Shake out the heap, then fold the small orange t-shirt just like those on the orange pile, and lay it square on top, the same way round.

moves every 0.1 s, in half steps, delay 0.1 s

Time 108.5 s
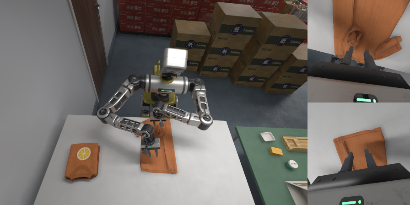C551 R526749340525592469404526499034e448711387 L533750398509600501400509497033e597698377

L525522505498502506497
L534530507501500506500
L536534508501500506497
R498500499 L535536505499500504500
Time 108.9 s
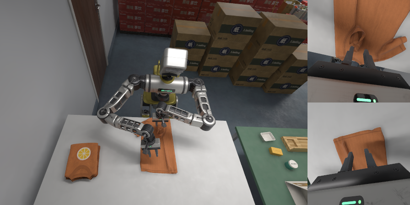C551 R526749340526592469404526498034e448711387 L538754399506600500400506498030e603701377

L533536506501500506500
L524534504500500507500
L517534504
L509530501499500502500
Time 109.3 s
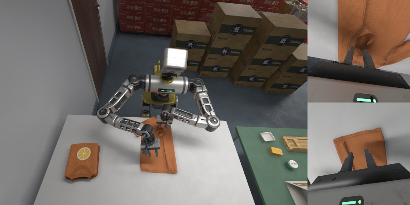C551 R526749340526592469404526498034e447711387 L544762400501600500400501498028e613706379

L502530501
L500528500
L500526500
L500520500
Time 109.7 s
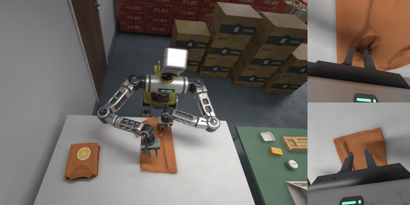C551 R526749340525592469404526499034e447711387 L545768400500600499400500498028e614710380

L501514498
L500508500
hold
hold
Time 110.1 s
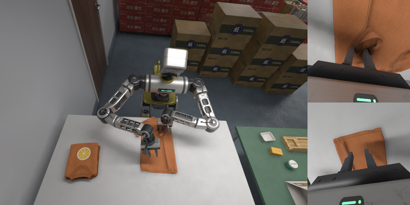C551 R526749340525592469404526499034e448711387 L545772400500600499400500498028e614712380

L500500500500500500492
L498500499
hold
hold
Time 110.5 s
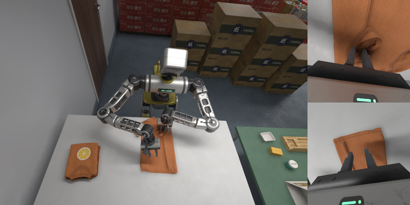C551 R526749340525592469404526499034e448711387 L545772400500600499400500498020e614712380

L500500500500500500496
hold
L497500501500500500494
L496500499
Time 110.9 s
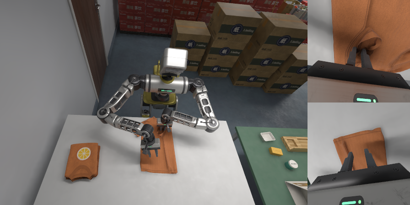C551 R526749340526592469404526499034e448711387 L545772400500600499400500498016e614712380

L496500499500500500497
L494500501
L494500501500500500495
hold
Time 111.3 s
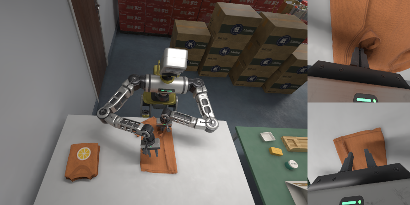C551 R526749340525592469404526499034e448711387 L544772400500600499400500498004e613712380

L497500501
hold
hold
hold
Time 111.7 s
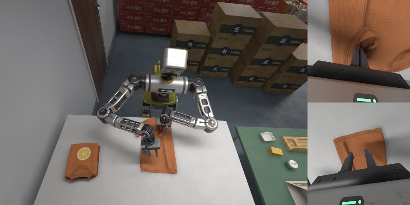C551 R526749340525592469404526499034e448711387 L543772400500600499400500498003e612712380

L500498500
hold
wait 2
L497492501
L493482500501500498500
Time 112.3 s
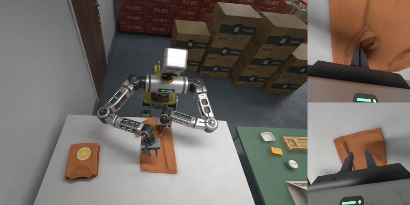C551 R526749340525592469404526499034e448711387 L543771400500600499400500498003e612712380

L490476500501500496500
L486478500501500496500
L480480501501500496500
L477484501501500496500
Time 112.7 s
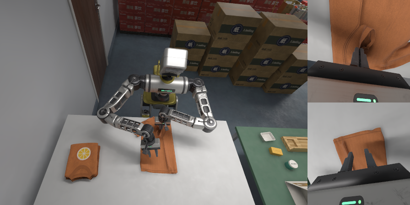C551 R526749340525592469404526499034e448711387 L541767400503600500400503498003e609709379

L474490499499500494500
L471492499499500494500
L468498500501500496500
L470502498501500496500
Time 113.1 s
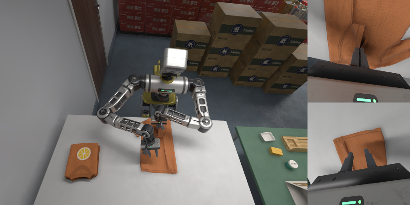C551 R526749340525592469404526499034e448711387 L535764400507600500400507498003e601708378

L473506501501500496500
L476510500501500496500
L480514501499500497500
L484518499498500496500
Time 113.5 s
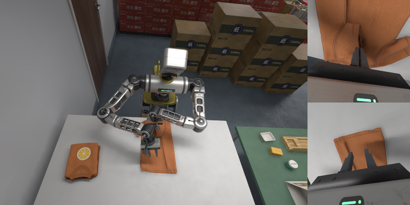C551 R526749340525592469404526499034e448711387 L529766400510599501401510498003e593708378

L487520501499500494500
L490518500501500496500
L496510499
hold
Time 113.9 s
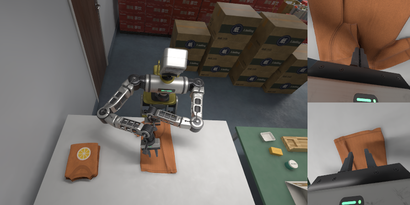C551 R526749340525592469404526499034e448711387 L527770400513599500401513498003e588710379

hold
L500500500
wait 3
L503490499e498488499
L507478500
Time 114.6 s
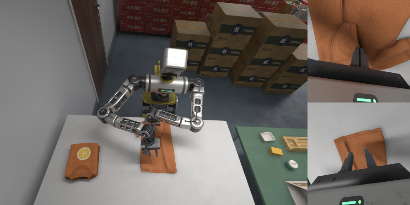C551 R526749340526592469404526499034e448711387 L527770400513599500401513498003e588710379

L512472501501500498500
L513472502
L514478500
L515484503
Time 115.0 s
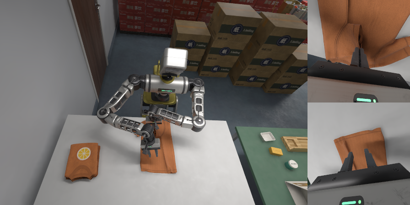C551 R526749340526592469404526499034e448711387 L529764400514599501401514498003e590707378

L516492501
L518500503
L518504503
L513508502
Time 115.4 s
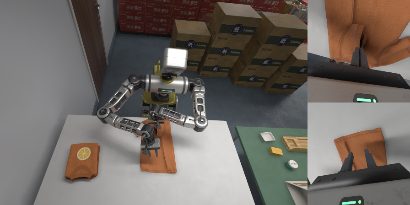C551 R526749340526592469404526499034e447711387 L533763401514599501401514498003e593706377

L506512502
L499516502
L494520501
L494522501
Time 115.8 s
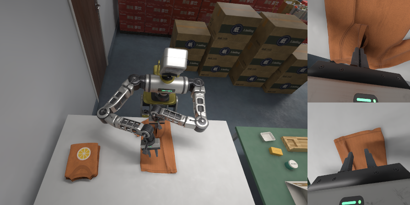C551 R526749340525592469404526499034e447711387 L534766401514599501401514498003e595707378

L494522501498500499500
L493518500
L496510499
hold
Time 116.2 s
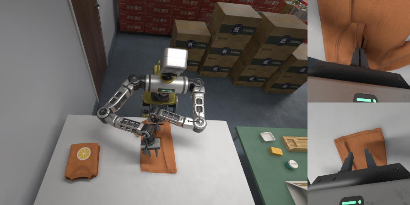C551 R526749340525592469404526499034e448711387 L532770401514599500401514498003e593710378

hold
L502484501501500498500
L506468502
L512458501501498496500
